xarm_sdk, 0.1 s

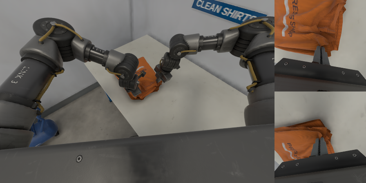R 533 -190 108, 18 9 -98, -87 -45 -21, 4. L 468 -25 110, 36 -16 -92, -86 -44 -26, 3. Base. Head -5 58. Camera 119 -6 645, 53 -5 -85, -9 -100 0
right.set_servo_cartesian([533.1, -190.1, 108.1, -168.1, -0.1, -62.6])
right.set_gripper_position(27)
left.set_servo_cartesian([467.9, -24.7, 110.0, -164.0, -17.0, -68.0])
left.set_gripper_position(21)
base.move(0.0, 0.0, 0.0)
head.move(-5.0, 58.0)

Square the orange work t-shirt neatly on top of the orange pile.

right.set_servo_cartesian([533.2, -191.2, 113.9, -168.1, -0.2, -62.5])
right.set_gripper_position(7)
left.set_servo_cartesian([465.1, -24.5, 114.9, -164.0, -17.0, -67.9])
left.set_gripper_position(8)
